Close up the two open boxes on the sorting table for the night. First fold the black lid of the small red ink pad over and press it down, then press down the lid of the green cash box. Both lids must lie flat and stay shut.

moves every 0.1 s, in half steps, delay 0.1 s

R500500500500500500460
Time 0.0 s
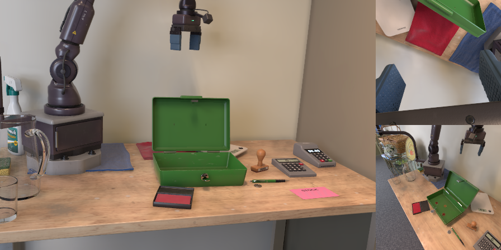C512 R498516620500600500440500420094e426464600

R499510488498506500460
R494524471496516498460
R490542449496522498460
R487558429494526498468
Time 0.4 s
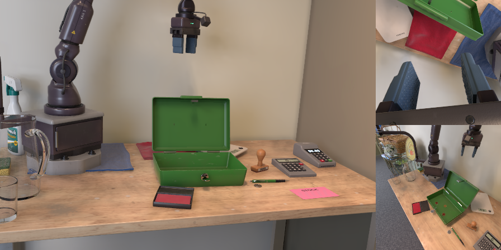C512 R497521614501600498432499426054e424463599

R486570419494528498500
R484572417494528498500
R484572415494528498500
R484572417494526498500
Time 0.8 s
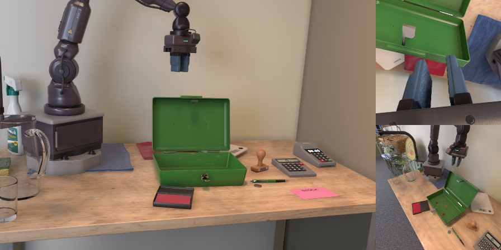C512 R494537596502600493418497442022e422463596

R484572417494526498500
R486572417492528497500
R486572419492528497500
R484574421494526498500
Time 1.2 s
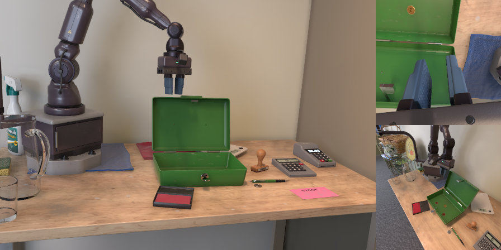C512 R490553578501599488408497461022e427464594

R484574421494526496500
R486576421494528496500
R486576421494528498500
R486578423494528498500
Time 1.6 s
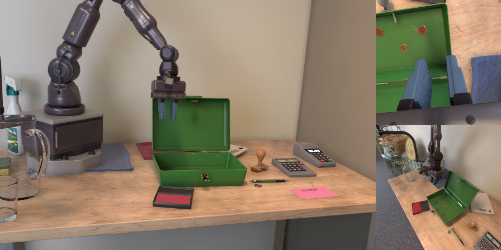C512 R487570560501599484402498480022e437469589

R485580427492526497500
R487582429492526497500
R490574443494526498500
R492558465494524498500
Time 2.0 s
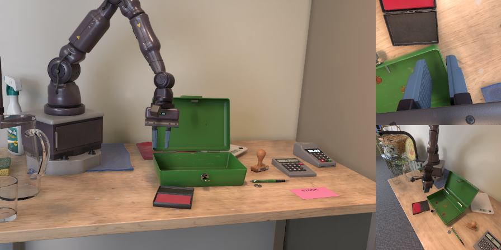C512 R484587546498598479400499501022e450478583

R497534484496516498500
R500512496498506498500
hold
hold
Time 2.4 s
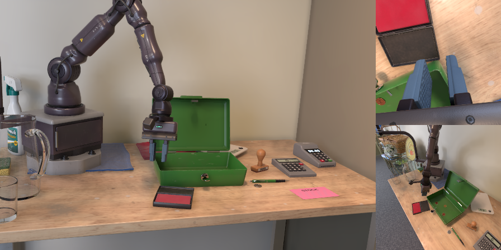C512 R483591543498597478400500508022e454481583

R500502500
R500518494
R503536486498500500500
R503546484
R503550482498500500500
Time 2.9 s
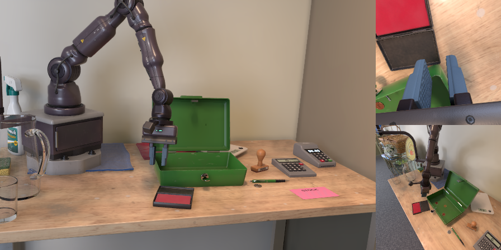C512 R484597542498597477400500508022e458486580

R503554484496500500500
R503552486
R503542492498498500500
R500532496
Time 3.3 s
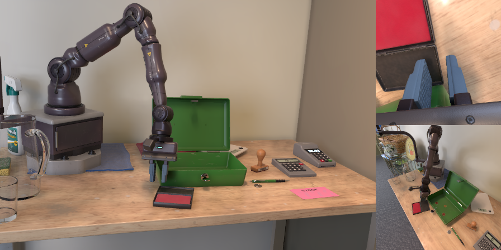C512 R484608538498597475400500508022e464495578

R500518500
R500506500
hold
R500500500500500500497
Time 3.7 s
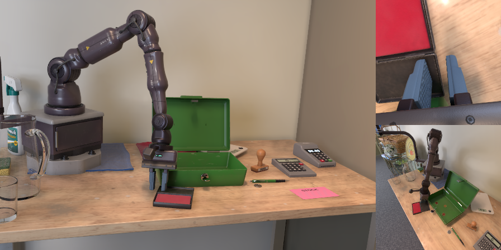C512 R484611538498597475400500507022e465497577

hold
R500500498500500500497
hold
R500500500500500500497
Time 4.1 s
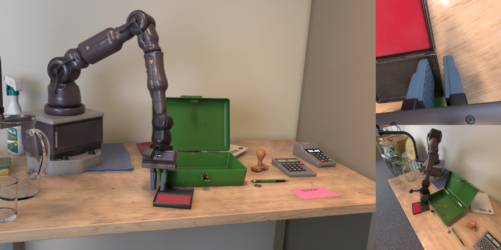C512 R484611538498597475400500507016e465497577

hold
R500500500500500500497
R500500500
R500500500500500500497
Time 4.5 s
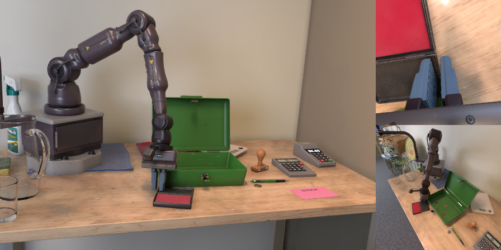C512 R484611538498597475400500507010e465497577

hold
R500500500500500500497
R500498494508500501500
R499496488518500499500
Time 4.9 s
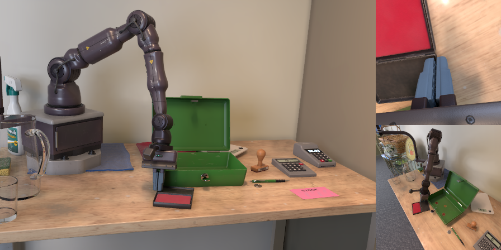C512 R484611538498597475400500507001e464497575

R497494482528500498500
R499490480532500498500
R499490482534500498508
R499490486536500497500
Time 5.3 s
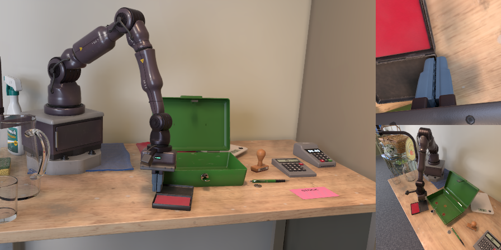C512 R484609534499600496400499507001e454496557

R499492492536502497500
R500492496536500497500
R500492498536500499500
R500492500536500499500
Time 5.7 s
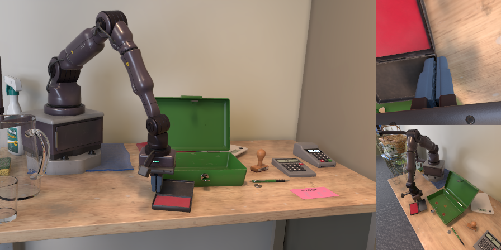C512 R484608533502597523400500507002e446500544

R500494502536500497500
R500494504534500496500
R500494504534500496500
R502494504536500499500
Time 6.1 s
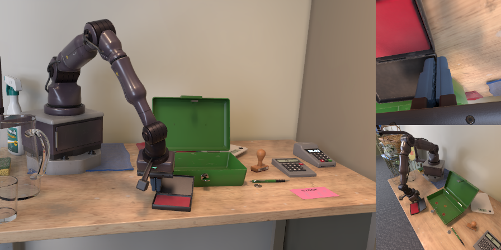C512 R484606533503588548400500507002e441508536

R502496504536502499500
R500496504536500497500
R498496502536500497500
R500496502534500498500
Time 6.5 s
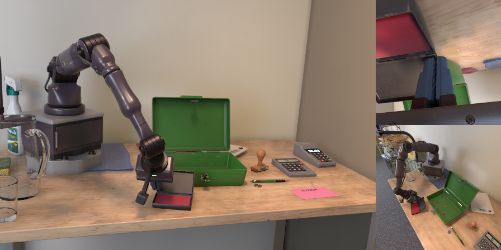C512 R484605534505571570400500507002e439519531

R500498502534500498500
R500498500536500499500
R500500498536500497500
R500502498534500496500
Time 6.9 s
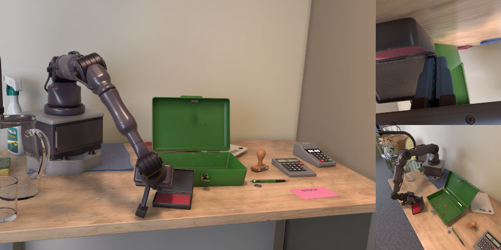C512 R484604534506550587400500507002e438533529

R500506496532500498500
R500508496530500498500
R500506498518500499500
R500506500504500500516
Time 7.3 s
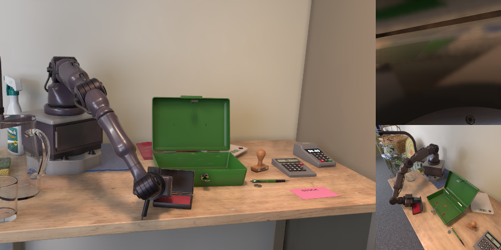C512 R484605533507527596400500507002e439547530

R500506502
hold
hold
hold
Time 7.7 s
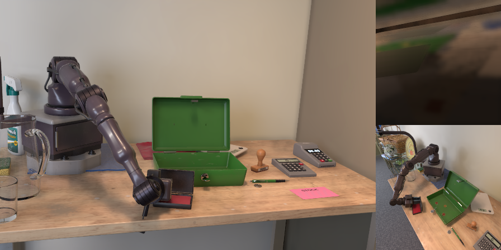C512 R484606533507527596400500507018e439547530

hold
R499488490488502501500
R500472478474502502504
R506452476466500502500
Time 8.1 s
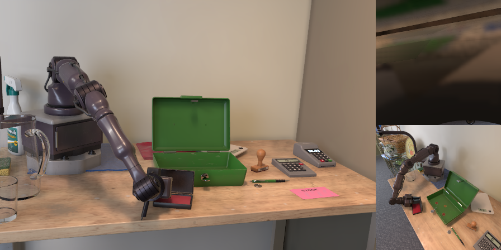C512 R484603531507537593400500508019e438540529

R515438483464500503510
R524432498462500503500
R533438516462500503511
R537460539462500503500
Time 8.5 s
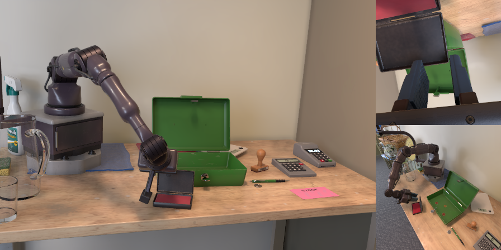C512 R489589530506561579400500508040e439516532

R538486555462500503509
R532510556462500503500e519438541
R524524550462500501506
R518532525462500501500
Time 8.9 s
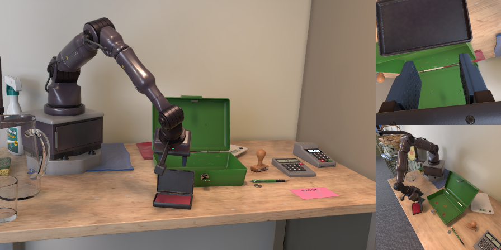C512 R496590542505581558400500508055e443502541

R511536493462500503500
R503530458462500503500
R497520436462500503500
R495520431462500503500
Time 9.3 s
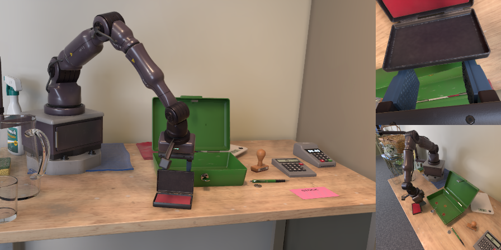C512 R497596535502595532400500508055e448499547

R496526440462500501500
R497536452462500501500
R497540460464500503500
R498536472476500502500
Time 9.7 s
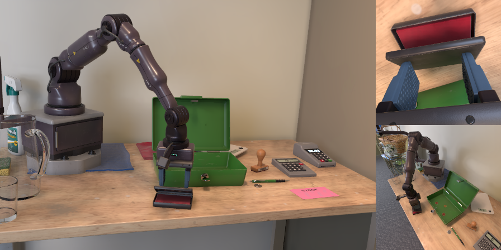C512 R496604524500600504400500508055e453501551

R497528482
R499520490498500500500
R500514496
R500510500
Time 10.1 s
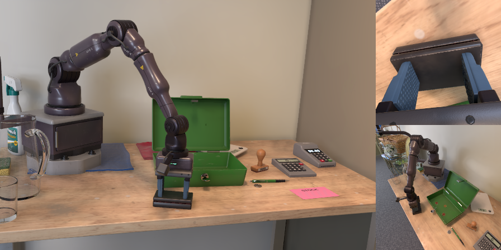C512 R496608521500600500400500508055e455504551

R500508500
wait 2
R500490502500496500520
R500472504500488500500
R501446514500478498500
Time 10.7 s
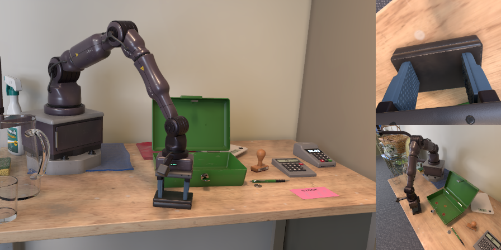C512 R496607521500600500400500505068e454502552

R500428522502468498500
R500424532502464500500
R499428540500462500500
R501432548500462500500
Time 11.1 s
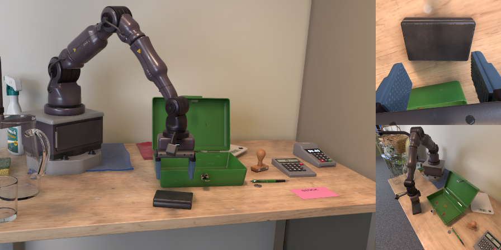C512 R496592527501600501402501482075e449490556

R500436554502462500500
R500440558502464500500
R498442560502464500500
R499446564502462500500
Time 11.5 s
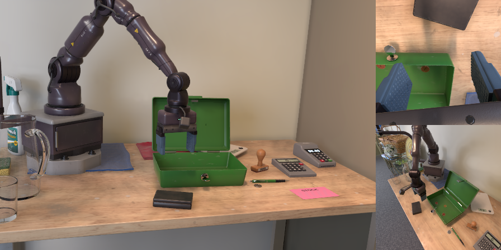C512 R496578539501600501411501455075e442480563

R499450566502462500500
R499452568502464498500
R499454570502464500500
R501458572500462500500
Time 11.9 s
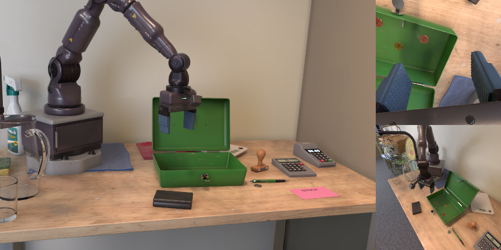C512 R495567553501600503427503432075e437473571

R499460574500462500500
R499462574502464500500
R499464576502464500500
R501466576502462498500
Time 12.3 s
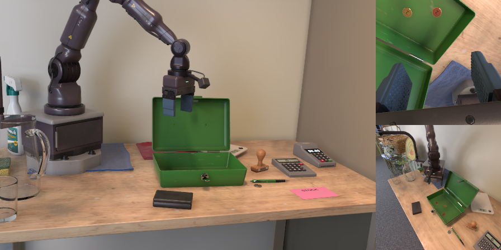C512 R495558569500600503449503414075e432468578

R501468576502462498500
R498470578502464500500
R498472580502464500500
R500476580500462500500
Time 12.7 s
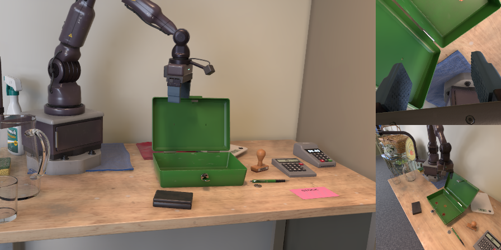C512 R495551586500600504475504403075e429466583

R500480580500462500500
R498486582502464498500e505500508
R498494578502464498500
R500508558502466500500
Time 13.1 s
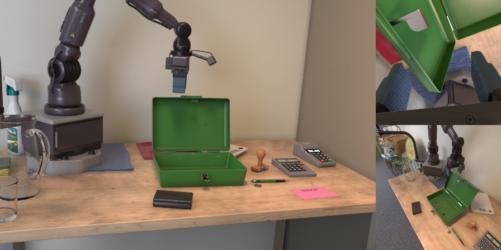C512 R495548604500600505503505400075e430466585

R499516536502470500500
R501514516502482500500
hold
R500500500
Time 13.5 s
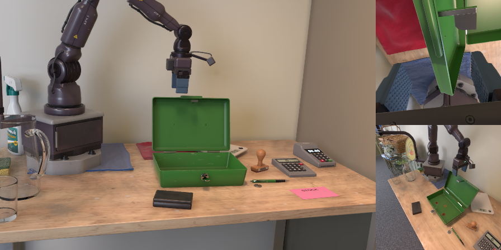C512 R495550611498600505521505402075e433467585

hold
R500506500500500500494
R500534502
R500562502500500500490
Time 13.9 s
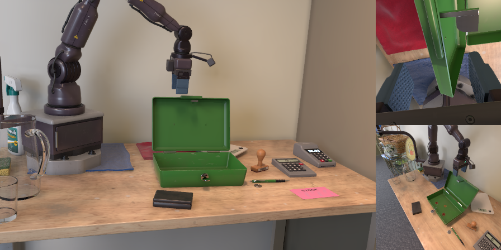C512 R495553611498600505521506402069e434468585

R500566498
R501552490500500500492
R506528474
R511508457
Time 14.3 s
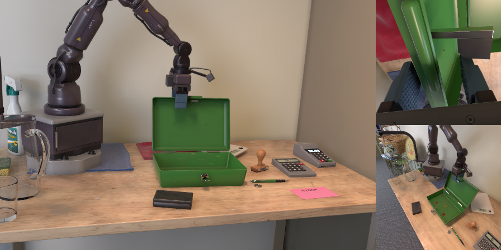C512 R496564609498600506521506402052e440471583

R515492433
R518484417
R520490411506500500500
R520504413516500503508
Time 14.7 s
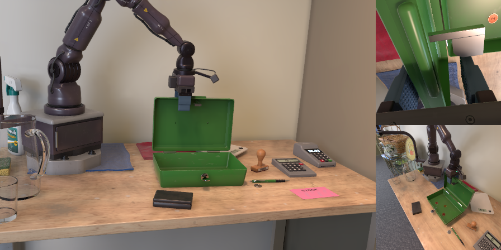C512 R499562592498600507521508403052e439472577

R518522419524500504500
R515534427528500506508
R515544431530500506500
R515552437532500506505
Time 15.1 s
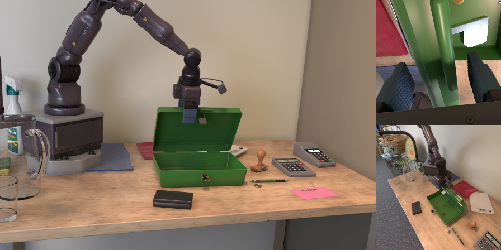C512 R503569576494596527520528406068e443481561

R512556445532500506500
R512560451530500506500
R511564457524500506500
R509564463518500503500
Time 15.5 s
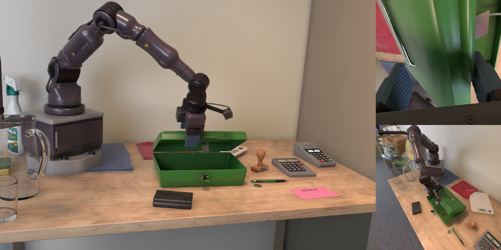C512 R505582564489587548518549415073e448498547

R506556472510500503500
R505546482
R503532490
R503518492
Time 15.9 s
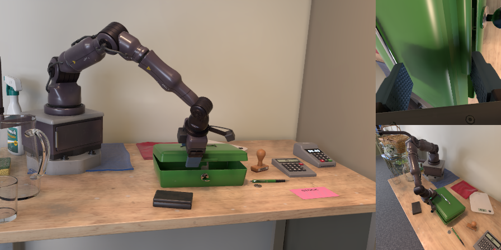C512 R506592560488585552518553417073e451508544

R502508496
R502502498
R502502500
hold
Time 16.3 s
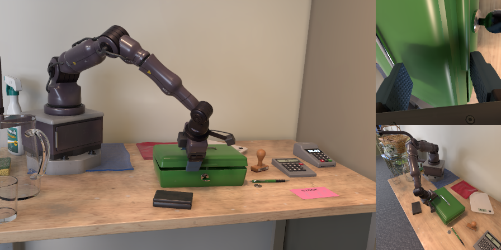C512 R506594559488585552518553417073e451509544

R500502500
R500502500
R500504500
R500504500
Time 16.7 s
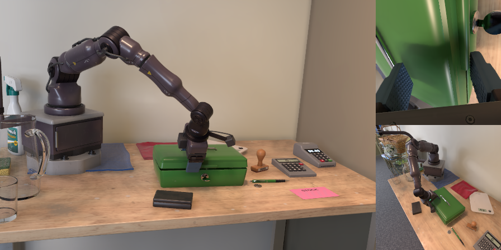C512 R506595559488585552518553417073e451510544

R500504500
hold
R500504500
R500506500
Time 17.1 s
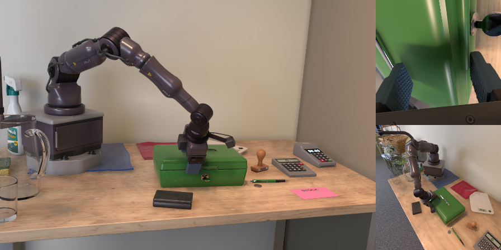C512 R506596559488585552518553417073e452511543

R500510498
R500514496
R500510498
R500510498
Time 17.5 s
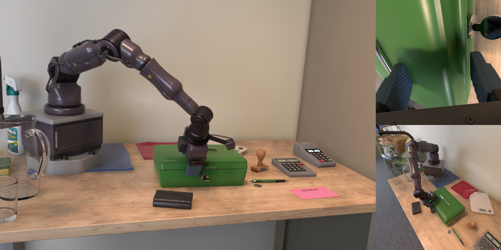C512 R507597559488584552518554418073e452512543

hold
hold
R500490494
R501468490498502500520
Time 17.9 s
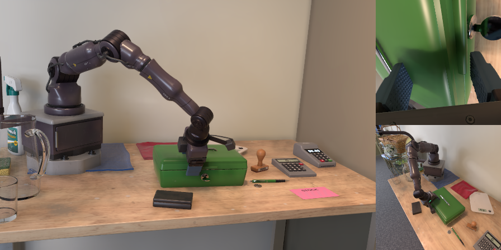C512 R507596558488584552518554418073e452512543

R503438488
R503418486e478458502
R503410484
R503414486
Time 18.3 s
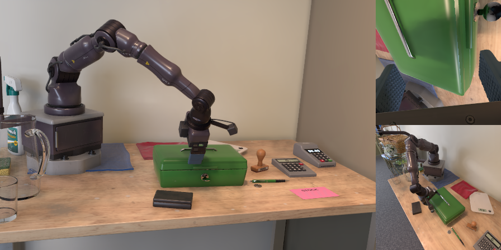C512 R507580555489585552517553417094e448503544

R503432492
R500454494
R500476496
hold
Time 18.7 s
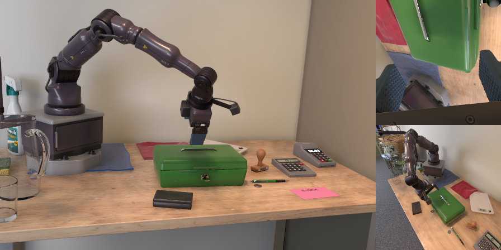C512 R507569554489585552518553417094e446499545

hold
hold
hold
hold
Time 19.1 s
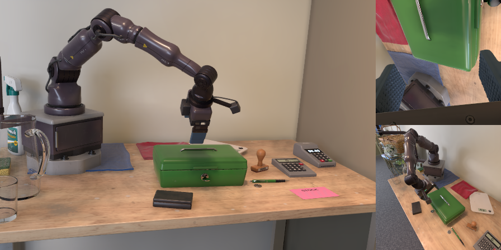C512 R507569554489585552518553417094e446499545

hold
hold
hold
hold
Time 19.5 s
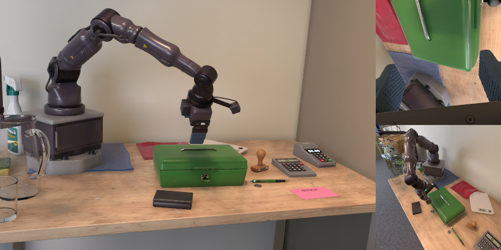C512 R507569554489585552518553417094e446499545

done
